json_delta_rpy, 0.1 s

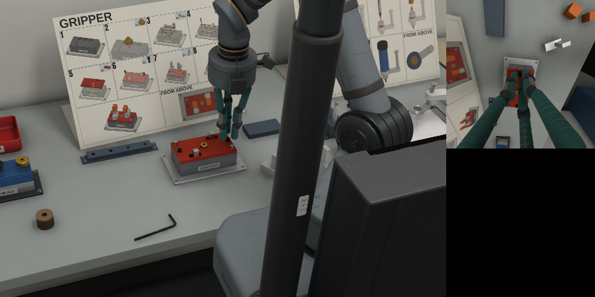R 491 18 79, -1 0 -100, -66 -75 1, 14. Base. Camera -575 488 951, 72 -31 -62, -36 -93 5

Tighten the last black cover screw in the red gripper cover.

{"arm": {"rotation": {"roll": 0.1, "pitch": -0.4, "yaw": 6.4}}}
